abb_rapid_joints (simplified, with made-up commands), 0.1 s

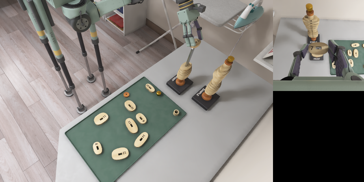R joints -83 96 60 92 89 80 -12, 770 307 353, 64 -3 -77, 0 -100 4, 63. Torso joints 607. Base. Camera 1085 -377 937, -40 40 -83, 67 74 4
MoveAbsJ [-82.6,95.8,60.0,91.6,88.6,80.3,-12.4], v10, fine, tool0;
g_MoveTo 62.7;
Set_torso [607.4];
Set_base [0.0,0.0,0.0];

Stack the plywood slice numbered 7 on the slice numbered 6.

MoveAbsJ [-83.4,94.3,61.1,93.4,89.6,79.1,-12.7], v100, fine, tool0;
g_MoveTo 53.9;
Set_base [-0.1,0.0,0.0];
